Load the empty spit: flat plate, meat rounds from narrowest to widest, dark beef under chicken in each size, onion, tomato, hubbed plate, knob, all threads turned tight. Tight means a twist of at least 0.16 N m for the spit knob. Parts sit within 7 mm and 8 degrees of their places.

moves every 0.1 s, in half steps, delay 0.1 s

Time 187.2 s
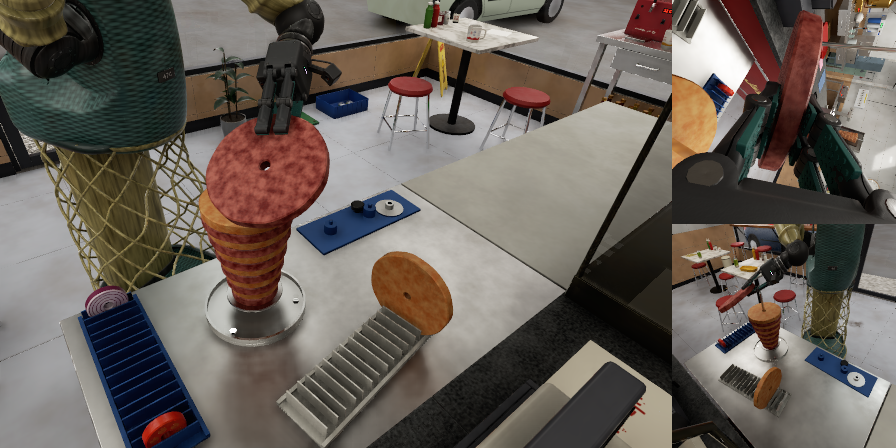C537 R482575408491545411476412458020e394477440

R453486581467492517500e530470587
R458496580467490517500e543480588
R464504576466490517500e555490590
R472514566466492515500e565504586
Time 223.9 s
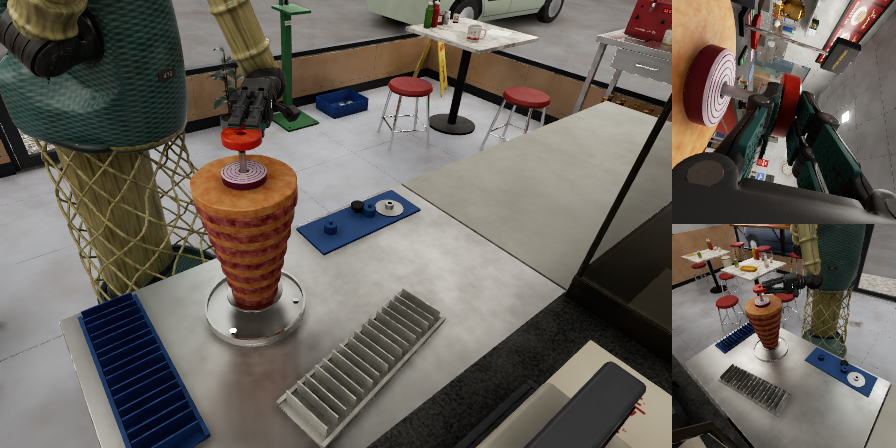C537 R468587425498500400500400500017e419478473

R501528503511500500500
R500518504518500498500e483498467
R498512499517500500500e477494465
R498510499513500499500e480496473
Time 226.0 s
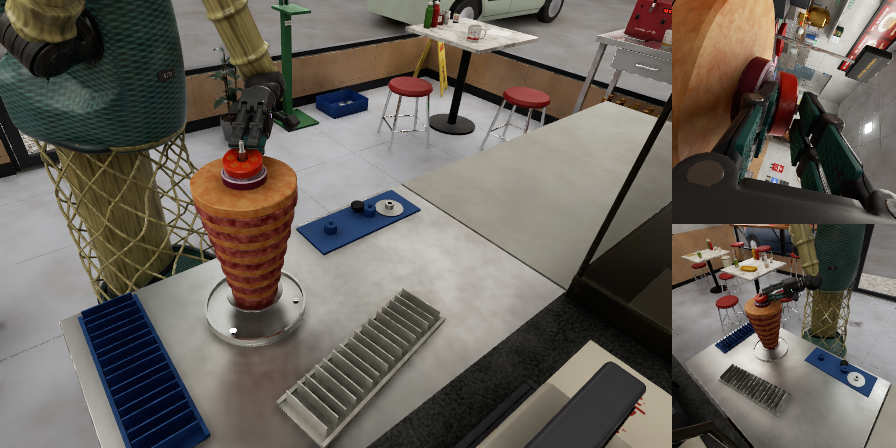C537 R468595424498514401499401486024e418479466

R503498537500500500506e507500516
R507496552502500501500e505498519
R516496558506500500512e505498519
R533508564519500501500e503500503
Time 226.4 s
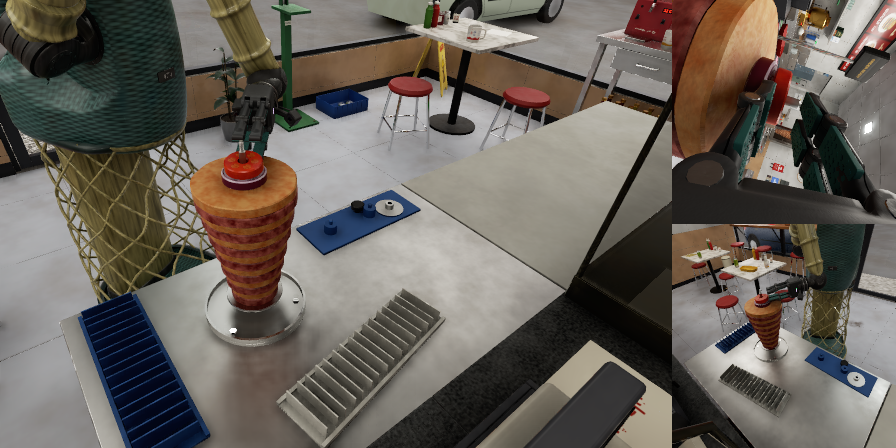C537 R468595431499514401500401486030e419479469

R549524566532500502504e502506484
R558536566536500501500e508518473
R564544568538500502505e516528470
R567550569538500502500e524536471
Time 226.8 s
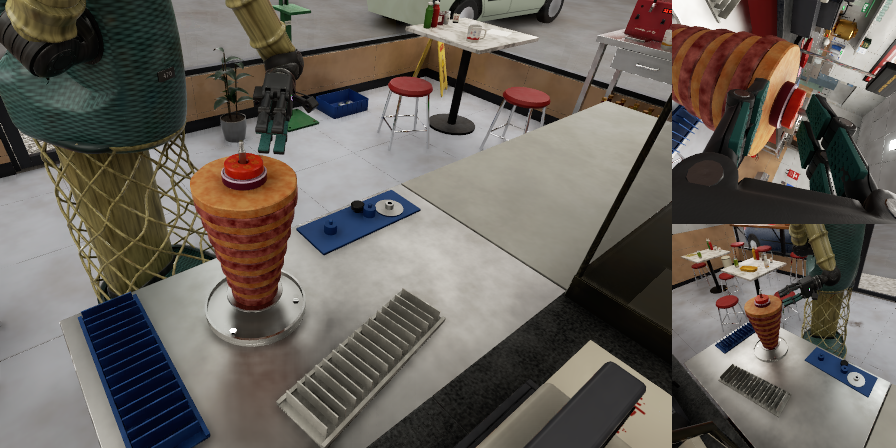C537 R476598444498530405500405470041e420480467

R570550568534500500504e530540473
R572552569534498500500e535546475
R573556567533498498504e538548479
R573556567533498498500e541554482
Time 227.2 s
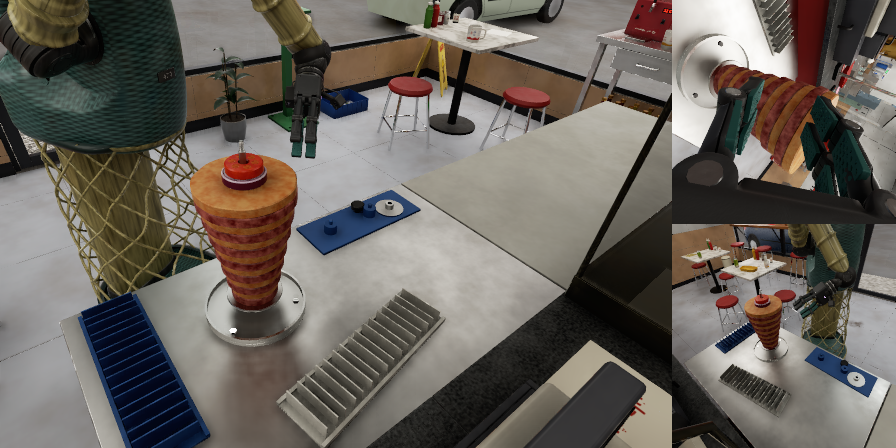C537 R493610461497557418502418443050e427489462

R571556564532498500500e541556482
R571556564530496499500e543560484
R573558565530496499500e542564486
R573558565530498499500e541566488
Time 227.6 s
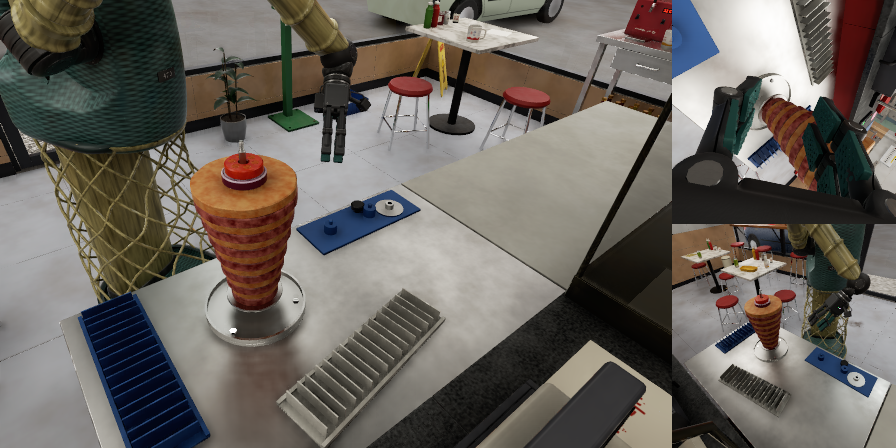C537 R509622476498574433502433426055e437501459

R572558563530498499500e540568490
R571558564532496500500e539574487
R570558562533496498500e537578487
R570560562533496498500e535580488
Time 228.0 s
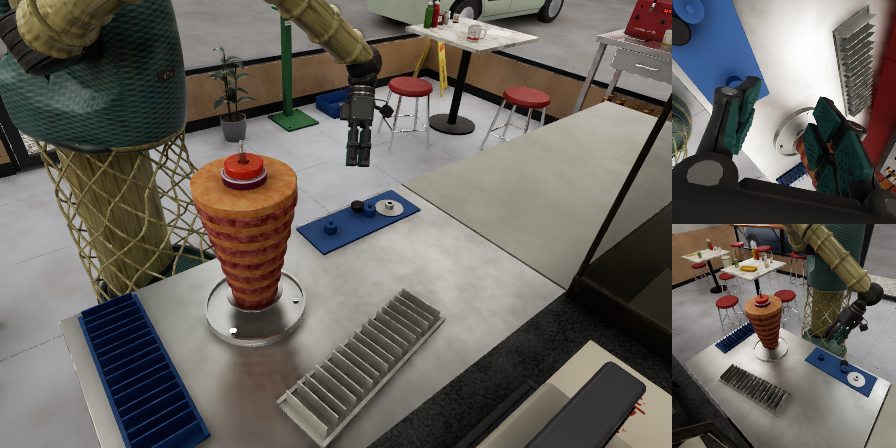C537 R524634490499587451504451413055e446517458

R571562560535496499500e531584486
R567562559537496497500e529588486
R564562555539494498500e524592482
R556560550537494499500e520594482
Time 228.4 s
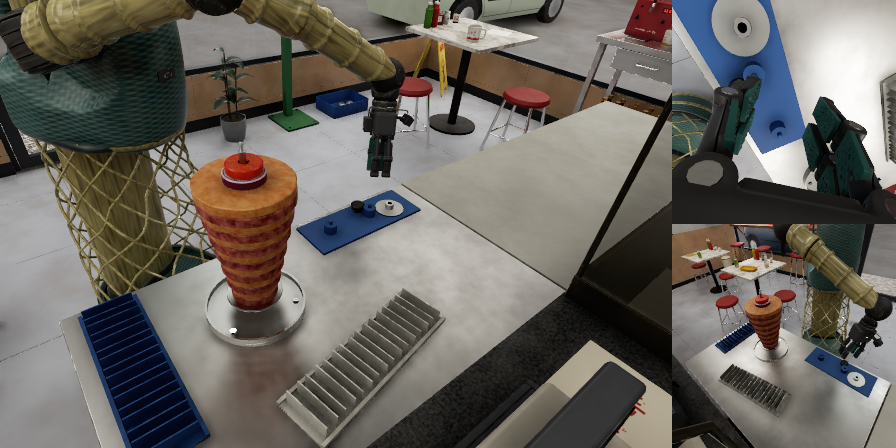C537 R538646502499596472506472404055e454535456

R549560540533496498500
R534554528522498498500
R519544516511498498500
R508526507
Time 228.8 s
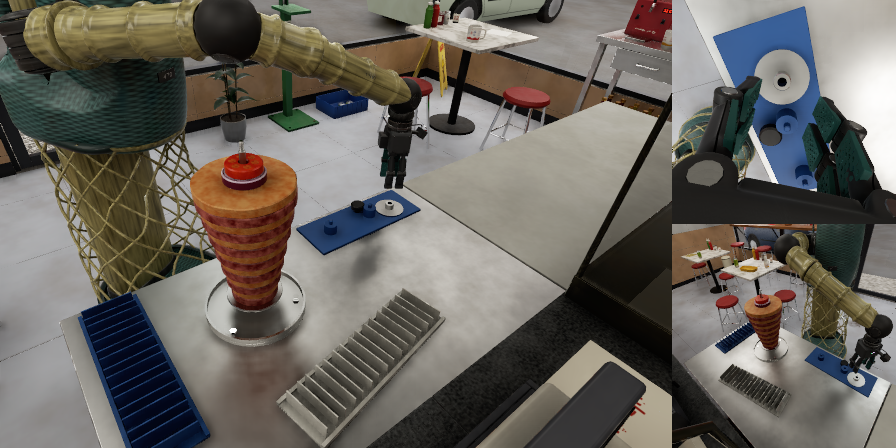C537 R549659513499600497509497400055e458553455

hold
hold
hold
hold
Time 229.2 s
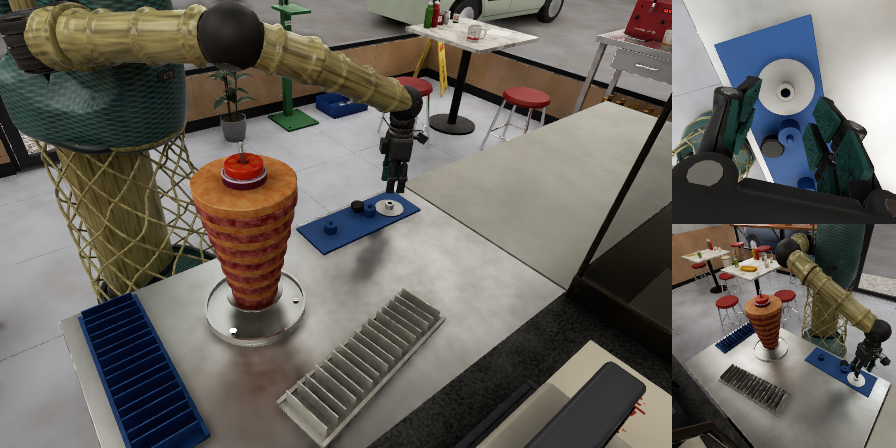C537 R551663514500600500510500400055e459556455

R500514500500500500495
R501528498500500500485e504524500
R501542498
R501548496
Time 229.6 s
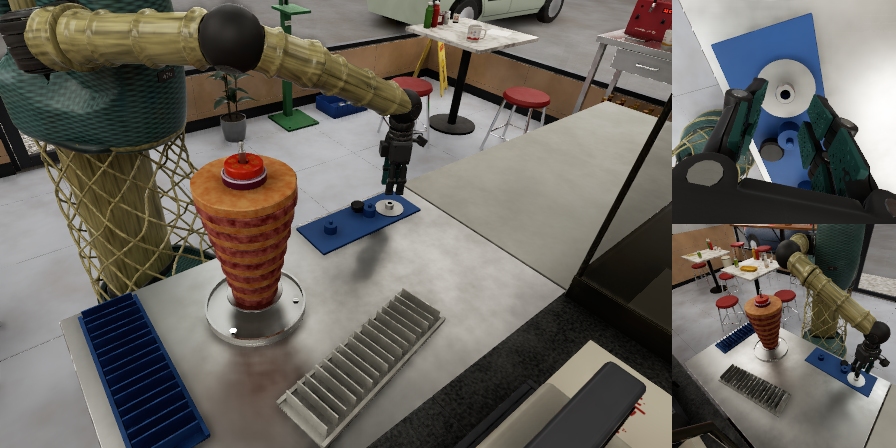C537 R551666514500600500510500400039e459558455

R500548500
R500546500
R502538501e505530504
R500532500
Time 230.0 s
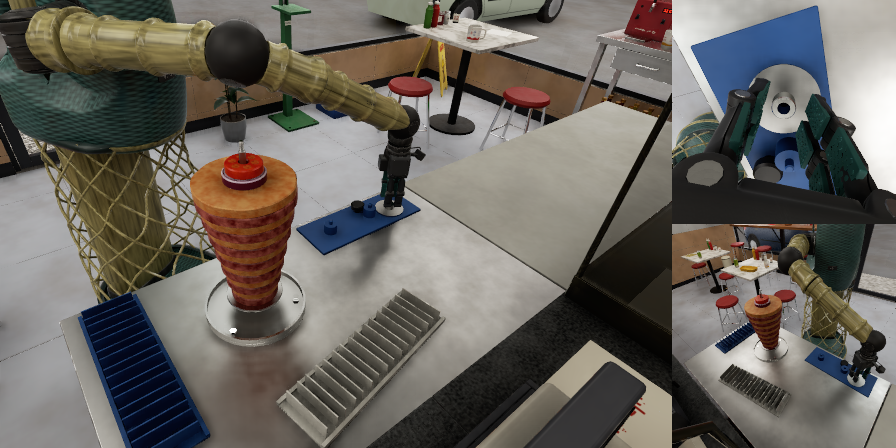C537 R551677514500600500510500400040e461565457

hold
R500504500
hold
R500500500500500500460
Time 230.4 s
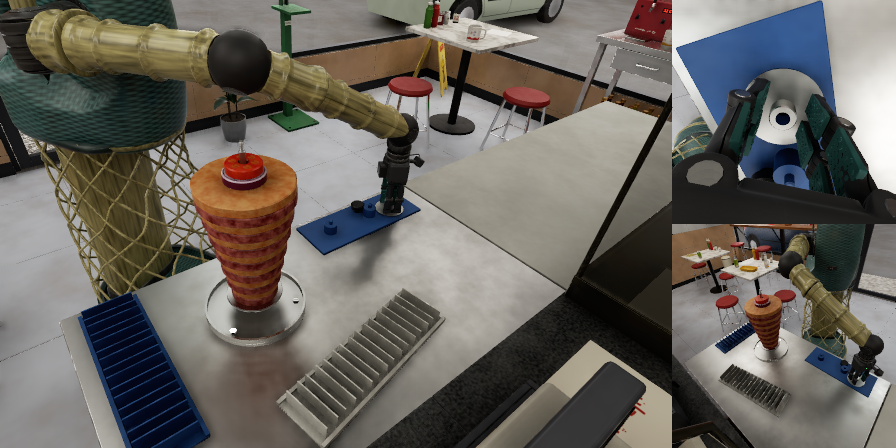C537 R551681514500600500510500400040e461568457

hold
hold
hold
hold
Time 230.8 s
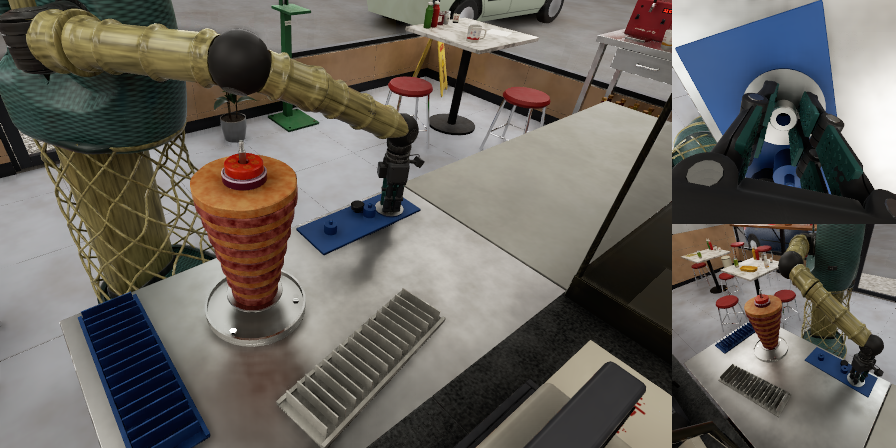C537 R551681514500600500510500400024e461568457

hold
R500482500
R497460497
R485436483e486454475
R469422469499496502500e473444455
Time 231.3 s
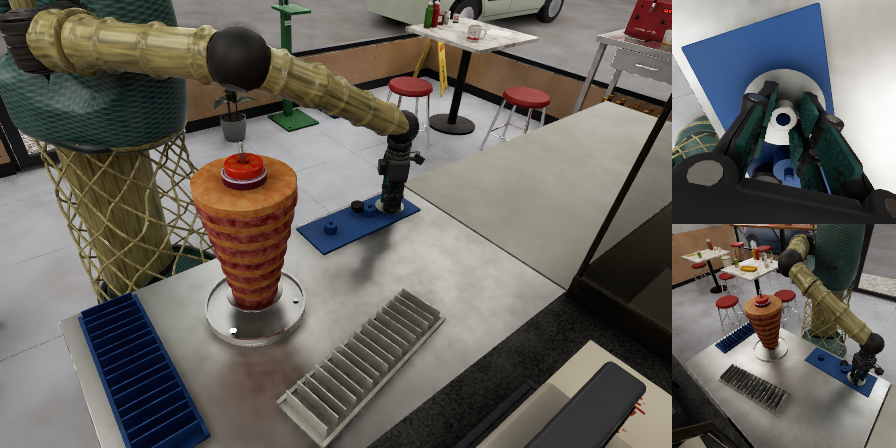C537 R551678513500600500510500400023e461565456

R457420455499486502500e462438442
R448424445497478503500e458440438
R445426442496476505500e450444435
R443428441498474506500
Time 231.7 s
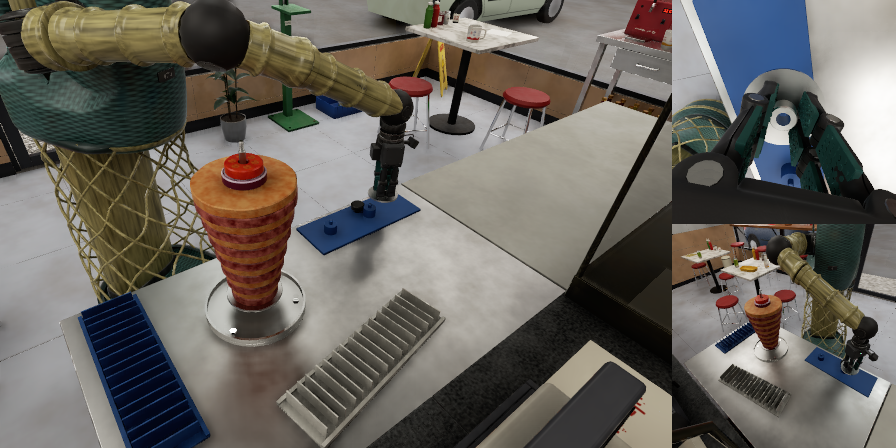C537 R544663505500600499517499401023e453552444

R442430439499474504500
R444430440499476504500e442454439
R444432440500478504500
R444432440500480504500
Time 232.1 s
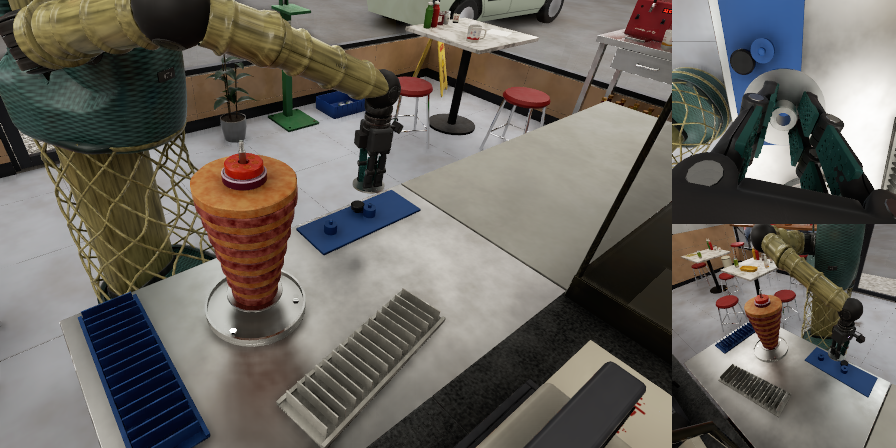C537 R530646491498600497537498407023e441540431

R444430440499480502500e433462446
R443428441499478502500e429466444
R443428441501478503500e428468448
R446428440501480503500e426468452
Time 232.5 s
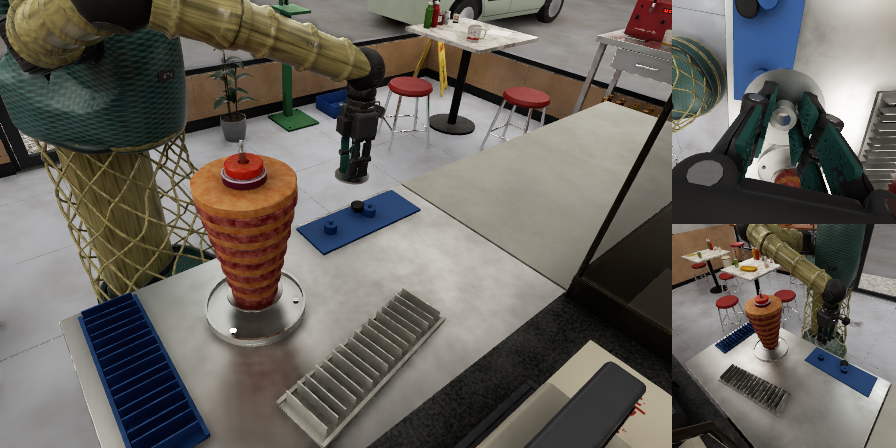C537 R518631477497600496551498414023e426532418

R444430440499480502500e424474453
R445430442499480502500e423476455
R445428442501480503500e422478459
R445426442502478501500e419480460
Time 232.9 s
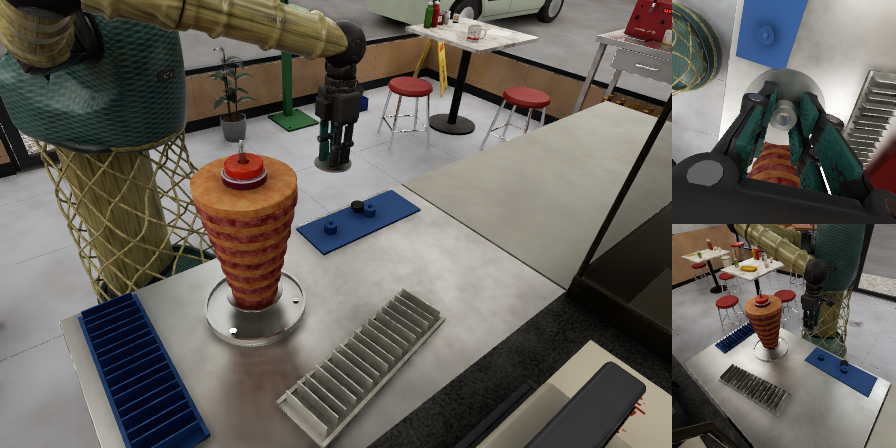C537 R506616464497600496564499423023e409526407

R445428442502478501500e418486462
R446428440502478501500e419488466
R448428441502478501500e420492469
R447426443502476501500e420496469
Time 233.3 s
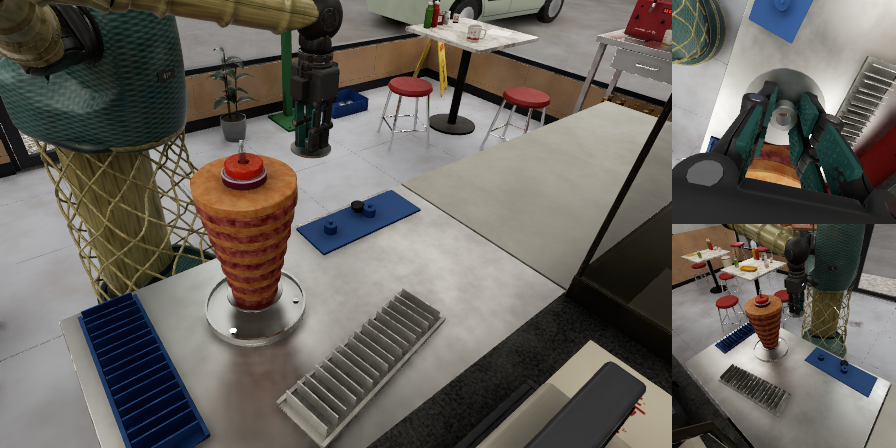C537 R495603453497600497574500433023e390522398

R447426443503474499500e421500471
R447428443503472497500e420504473
R446432445503474499500e423506476
R448440445501480498500e430508481
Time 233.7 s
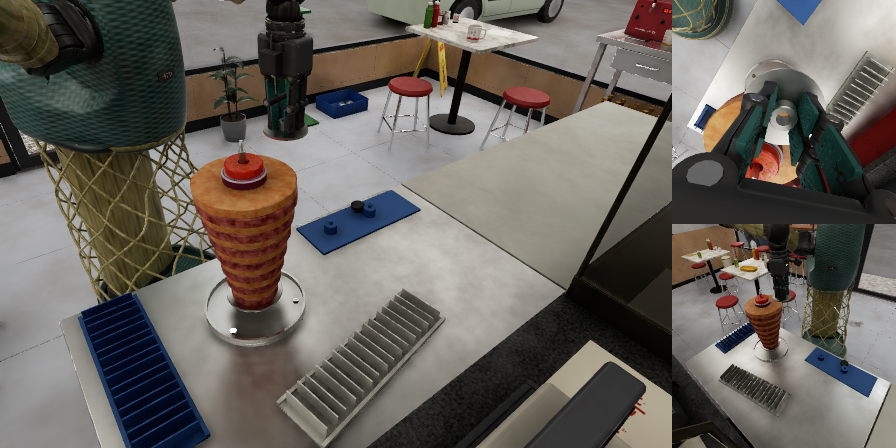C537 R484587440499600499585500448023e372522392

R461464457500488500500
R474488473
R490500487
hold
